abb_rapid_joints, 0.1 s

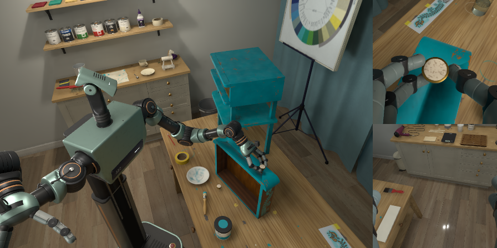R joints 64 101 120 -98 101 -46, 365 -517 790, 77 -39 -50, -47 -88 -4, 126, tips 0 -75 146, 12 74 147, -12 74 147. L joints 24 26 100 -145 75 -96, 665 327 347, 72 -17 -67, -22 -98 1, 20, tips 0 22 145, 12 -19 146, -12 -10 147. Torso joints 857. Camera 809 -561 1324, -41 67 -62, 88 47 -9
T_ROB_R: MoveAbsJ [63.5,100.7,119.5,-97.9,101.1,-46.3], vmax, fine, tool0;
T_ROB_R: g_MoveTo 126.1;
T_ROB_R: Set_thumb [0.0,-74.9,145.6];
T_ROB_R: Set_index [11.5,73.6,146.7];
T_ROB_R: Set_middle [-11.5,73.6,146.7];
T_ROB_L: MoveAbsJ [23.9,26.0,100.1,-145.5,75.3,-96.2], vmax, fine, tool0;
T_ROB_L: g_MoveTo 20.1;
T_ROB_L: Set_thumb [0.0,22.4,144.9];
T_ROB_L: Set_index [11.5,-19.2,146.1];
T_ROB_L: Set_middle [-11.5,-10.4,146.6];
Set_torso [856.7];

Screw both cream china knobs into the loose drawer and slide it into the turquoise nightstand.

T_ROB_R: MoveAbsJ [63.6,100.7,119.5,-98.0,101.1,-46.3], vmax, fine, tool0;
T_ROB_L: MoveAbsJ [23.7,25.9,100.1,-145.6,75.1,-96.3], vmax, fine, tool0;
T_ROB_L: g_MoveTo 5.3;
T_ROB_L: Set_thumb [0.0,14.8,142.4];
T_ROB_L: Set_index [11.5,-13.2,144.1];
T_ROB_L: Set_middle [-11.5,-3.1,143.4];
